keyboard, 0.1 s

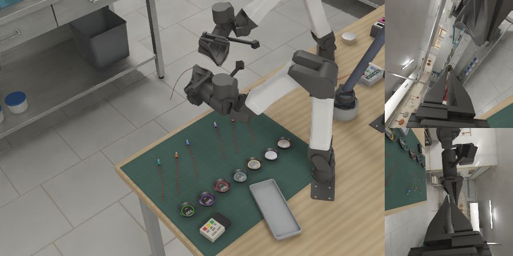R 20 964 1290, -34 4 -94, 10 -99 -8, 4. L -54 951 1254, -62 -3 79, 16 97 16, 7. Camera 1187, -5 69 72, 100 7 0

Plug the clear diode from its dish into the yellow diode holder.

R> a7 r9 w5 k3 l2 x3 L> d2 r2 w3 i1 j3 x3
